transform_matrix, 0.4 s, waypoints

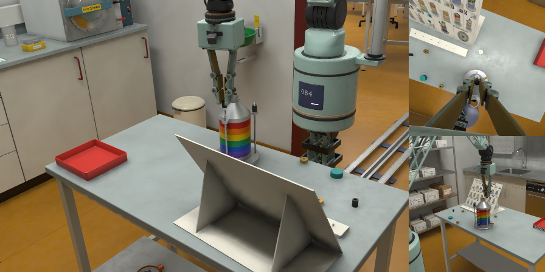R 803 58 262, 0 0 -100, 21 -98 0, 15. Base. Camera 1793 890 756, -66 -62 -44, -66 75 -6
matrix: 0.979 0.205 0.000 0.803 0.205 -0.979 0.002 0.058 0.000 -0.002 -1.000 0.262; gripper: 0.015
base: 0.000 0.000 0.000

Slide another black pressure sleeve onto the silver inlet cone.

matrix: 0.979 0.204 0.000 0.802 0.204 -0.979 0.003 0.058 0.001 -0.003 -1.000 0.244; gripper: 0.009
